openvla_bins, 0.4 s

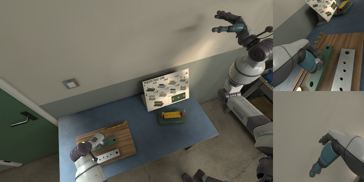R 424 -362 723, -91 -33 25, 41 -80 45, 119, tips 21 -14 152, 30 130 154, 6 130 155. L -262 397 1053, 3 54 84, -39 78 -49, 13, tips 23 -41 153, 34 -77 154, 8 -72 153. Base. Camera 1156, -3 -55 -83

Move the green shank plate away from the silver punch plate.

128 128 128 128 128 128 255 128 128 128 128 128 128 128 128 128 128 130 131 128 128 128 0 128 128 128 128 128 128 128 128 128 128 128 128
